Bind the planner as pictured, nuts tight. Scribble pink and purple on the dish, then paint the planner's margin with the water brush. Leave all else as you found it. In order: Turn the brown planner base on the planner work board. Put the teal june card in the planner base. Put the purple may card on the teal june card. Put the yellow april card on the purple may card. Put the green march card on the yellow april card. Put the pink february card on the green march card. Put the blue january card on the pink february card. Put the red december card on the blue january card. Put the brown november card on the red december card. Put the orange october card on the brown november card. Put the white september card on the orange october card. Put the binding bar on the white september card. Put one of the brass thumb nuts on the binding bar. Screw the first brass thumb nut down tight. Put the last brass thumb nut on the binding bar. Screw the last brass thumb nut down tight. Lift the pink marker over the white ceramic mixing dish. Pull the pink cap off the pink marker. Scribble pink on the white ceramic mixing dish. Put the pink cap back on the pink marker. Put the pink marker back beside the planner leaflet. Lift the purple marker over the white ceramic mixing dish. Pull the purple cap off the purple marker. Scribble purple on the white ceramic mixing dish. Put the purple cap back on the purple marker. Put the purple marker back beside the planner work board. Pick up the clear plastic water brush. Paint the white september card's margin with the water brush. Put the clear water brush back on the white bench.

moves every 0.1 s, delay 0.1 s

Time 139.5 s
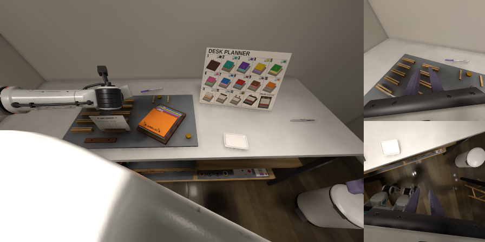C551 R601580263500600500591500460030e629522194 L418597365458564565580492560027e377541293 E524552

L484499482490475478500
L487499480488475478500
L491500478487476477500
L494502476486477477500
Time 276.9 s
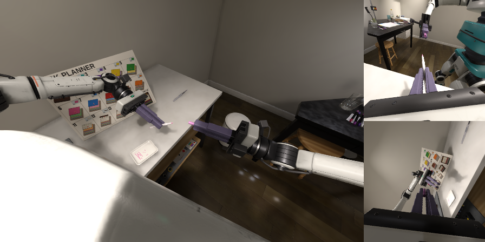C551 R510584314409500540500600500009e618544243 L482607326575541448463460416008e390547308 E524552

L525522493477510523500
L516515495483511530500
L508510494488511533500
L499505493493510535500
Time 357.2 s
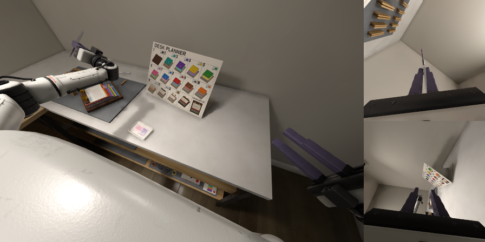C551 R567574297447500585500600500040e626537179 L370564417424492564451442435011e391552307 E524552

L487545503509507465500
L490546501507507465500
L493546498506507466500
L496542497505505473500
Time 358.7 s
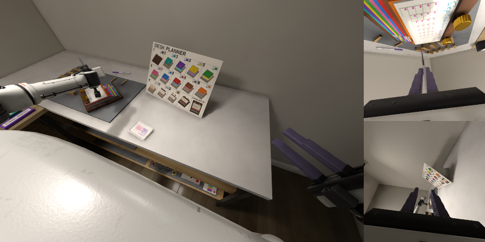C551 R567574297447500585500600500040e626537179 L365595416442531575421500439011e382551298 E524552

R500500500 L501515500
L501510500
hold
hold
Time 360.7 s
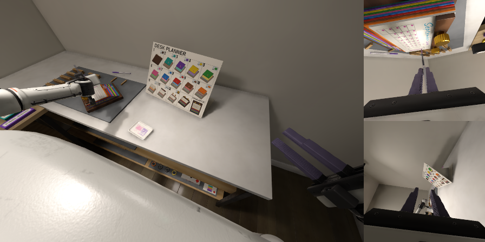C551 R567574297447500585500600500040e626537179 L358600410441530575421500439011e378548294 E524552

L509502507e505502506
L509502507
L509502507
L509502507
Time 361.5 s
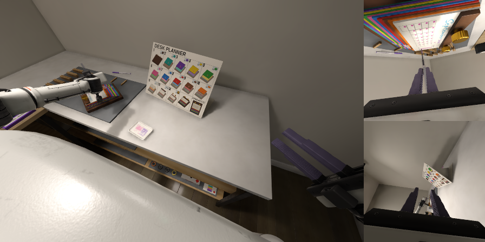C551 R567574297447500585500600500040e626537179 L365601415441531575421499439011e383552298 E524552

hold
L503501499
L503502497
L499502496
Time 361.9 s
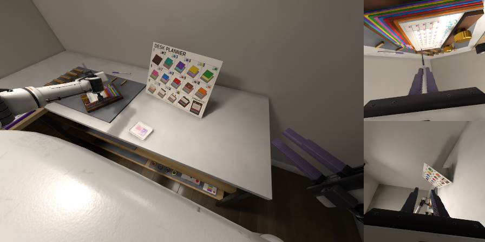C551 R567574297447500585500600500040e626537179 L366601415442530575421500439011e383552298 E524552

L494502494
L492502493
L492502494
L492502494
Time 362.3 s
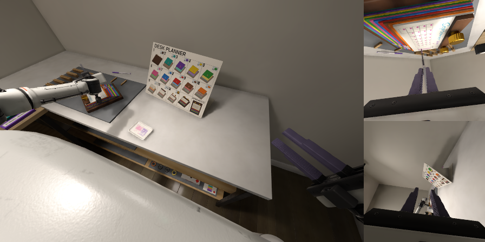C551 R567574297447500585500600500040e626537179 L364601412442531575421500439011e381550297 E524552

L492502495
L494502497
hold
L501502500
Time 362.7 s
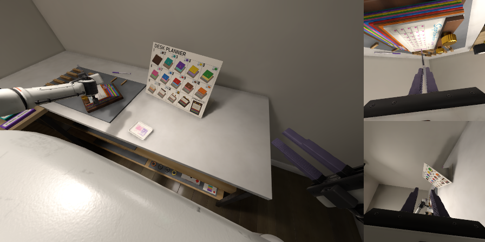C551 R567574297447500585500600500040e626537179 L362601411442531575421500439011e379549295 E524552

hold
L500502500
L497502498
L494502496
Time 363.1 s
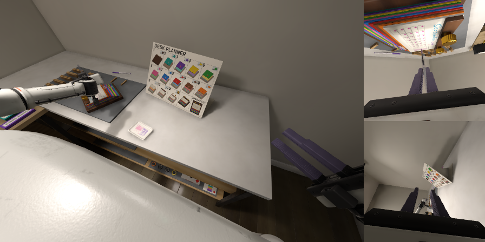C551 R567574297447500585500600500040e626537179 L362601411442530575421500439011e379549295 E524552

L492502494
L492502494
L494502496
L498500499
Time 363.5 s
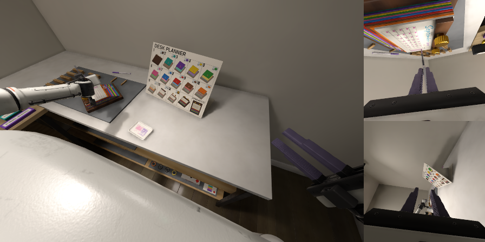C551 R567574297447500585500600500040e626537179 L359601408442531575421501439011e378547293 E524552

L500493500
L504485499500501501500
L520479490504507504500
L539480478508515507500
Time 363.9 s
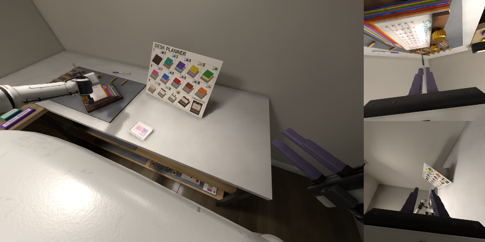C551 R567574297447500585500600500040e626537179 L360596407443530577420500440011e377545292 E524552

L548487471508519506500
L551494469505520504500
L552500469503521503500
L552505468501522501500
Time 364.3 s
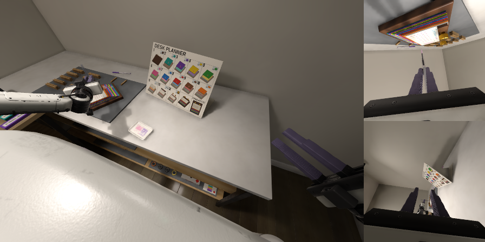C551 R567574297447500585500600500040e626537179 L385592392469518593405496469011e371531284 E524552

L552509466498523499500
L551512465496524498500
L551514464495524498500e498486490
L551515464495523497500
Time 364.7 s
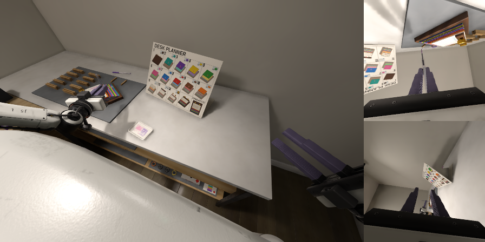C551 R567574297447500585500600500040e626537179 L407597377503523597400498504011e370523279 E524552

L551515463495522497500
L550516462494522498500
L550514462496522499500
L548513463498521501500
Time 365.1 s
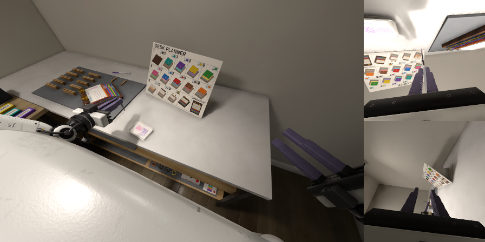C551 R567574297447500585500600500040e626537179 L426603362531529591405502532011e370521278 E524552

L537516470499517502500
L525517480500512502500
L513511490500507501500
hold
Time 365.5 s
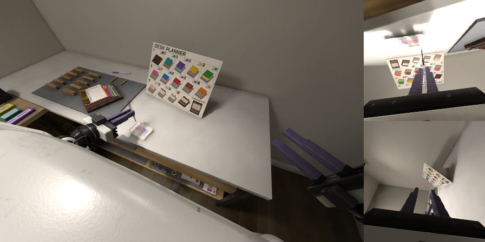C551 R567574297447501585500600500040e626537179 L441609351550531581415500552011e371525280 E524552

hold
L500500501
hold
hold
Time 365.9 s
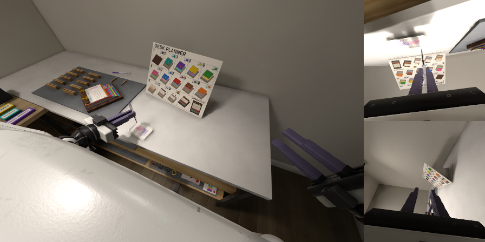C551 R567574297447500585500600500040e626537179 L441610351550531581415500553011e371525280 E524552

hold
L500508500
L500516500
L499515500
L499509500
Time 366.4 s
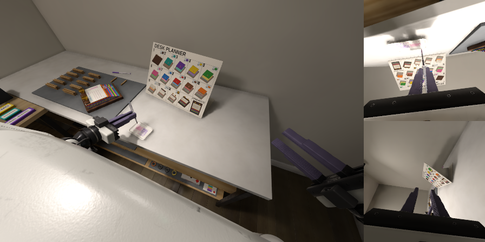C551 R567574297447500585500600500040e626537179 L441614351550531581415500553011e371529282 E524552

L500504499
hold
hold
L504502497
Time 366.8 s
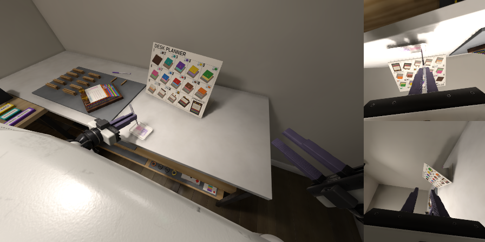C551 R567574297447500585500600500040e626537179 L441615351550530581415500553011e371530282 E524552

L509502494
L512502492
L512502491
L512502492
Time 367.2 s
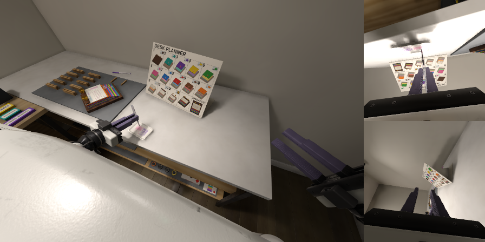C551 R567574297447500585500600500040e626537179 L444615349550530581415499552011e371532283 E524552

L512502492
L512502492
L512502492
L512502492
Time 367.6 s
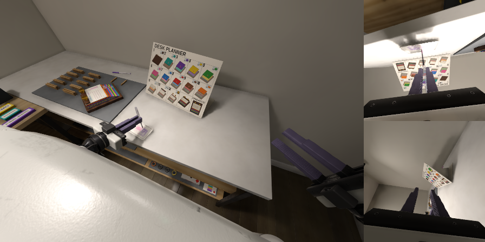C551 R567574297447500585500600500040e626537179 L450615346550530581415500552011e371535284 E524552

L512502493
L512502493
L511501493
L507501495
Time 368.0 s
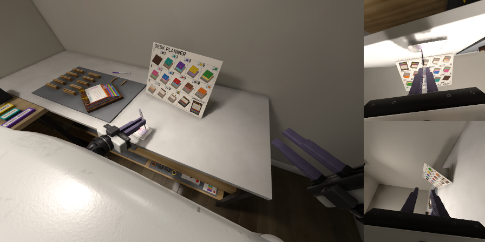C551 R567574297447500585500600500040e626537179 L454615343550530581415500552011e372538285 E524552

L503500497
L499500496
L496501496
L493501500
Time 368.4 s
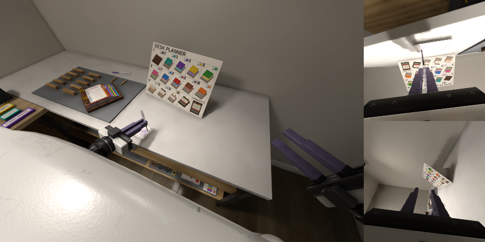C551 R567574297447500585500600500040e626537179 L455615341550531581415500553011e372538284 E524552

L490501504
L487501507
L487501508
L488501508
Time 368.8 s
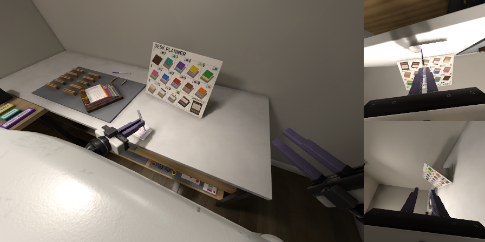C551 R567574297447500585500600500040e626537179 L452615342551530581415501553011e371535284 E524552

L489501507
L489501507
L488501508
L488501507
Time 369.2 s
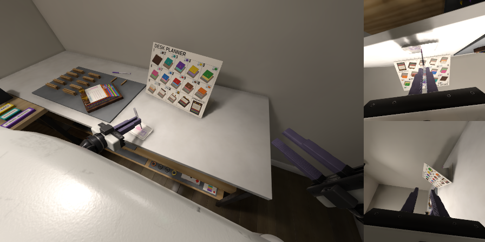C551 R567574297447500585500600500040e626537179 L446615346550531581415501553011e371531283 E524552

L488501507
L488501507
L489501507
L493501504
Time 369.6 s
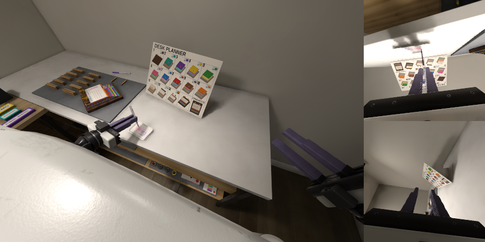C551 R567574297447500585500600500040e626537179 L441615349550531581415501553011e371529282 E524552

L498500501
L500493500
L497484503500498500500
L482480518501491499500
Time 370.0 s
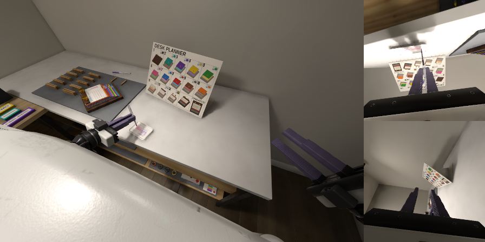C551 R567574297447500585500600500040e626537179 L440613349550531581415500552011e371526281 E524552

L464480533502483499500
L456480539503478499500
L454481538503477499500
L453481537504477499500
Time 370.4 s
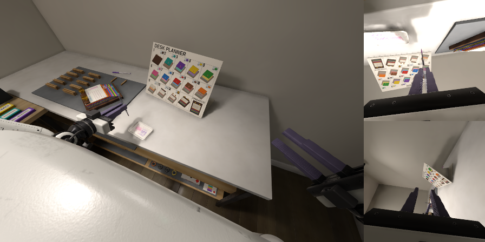C551 R567574297447500585500600500040e626537179 L424604363527528592404501528011e371522279 E524552

L453481537505478499500
L453483536504478499500
L452484536503478499500
L452486535502479500500
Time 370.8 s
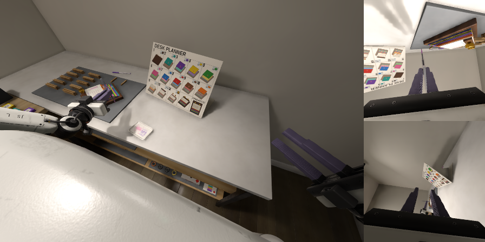C551 R567574297447500585500600500040e626537179 L406597378500523597400501499011e371524280 E524552

L452488534500480501500
L451491534498481502500
L450495533497480501500
L450499530496479499500
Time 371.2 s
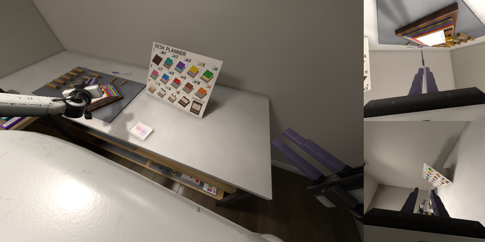C551 R567574297447500585500600500040e626537179 L384592393470522593405500469011e371529283 E524552

L452502527495480498500
L463508520495484498500
L475513512497489498500
L488510506499494498500
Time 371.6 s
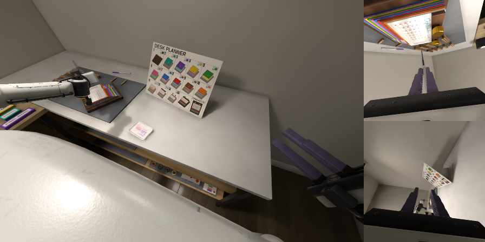C551 R567574297447501585500600500040e626537179 L364593405445529578418500443011e375540289 E524552

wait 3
L500500500
hold
hold
L499508501
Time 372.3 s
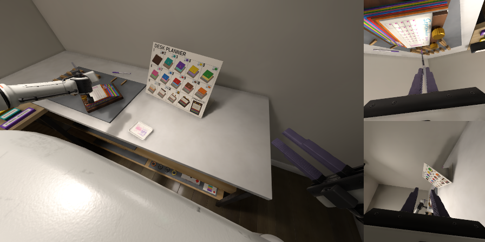C551 R567574297447500585500600500040e626537179 L361595406442531575421501439011e376543291 E524552

L498516501
L499515501
L500509500
hold
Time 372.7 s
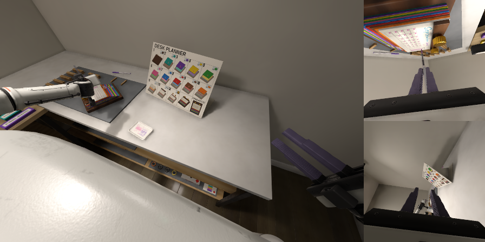C551 R567574297447501585500600500040e626537179 L360600406442531575421500439011e377546292 E524552

L500502500
hold
hold
L504502503
L508502506
